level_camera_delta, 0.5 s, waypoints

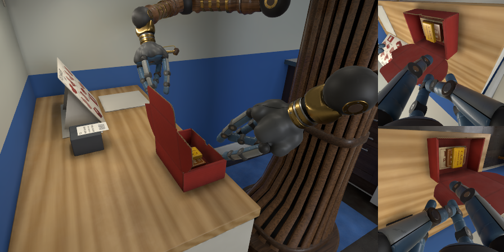R -115 291 854, 22 86 -46, -36 -37 -86, 0, tips 0 27 161, 32 5 189, -1 35 190, -32 4 189. L 126 323 511, -53 70 49, 75 65 -12, 0, tips 0 -29 159, 32 -5 189, -1 -37 190, -32 -4 189. Base. Camera 1382, 1 46 89, 100 -1 0

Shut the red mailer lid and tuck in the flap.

R456472444485509473500t500502498i500500500m500497500r500500500 L372441487523501462500t500499499i501500500m500503499r500500500
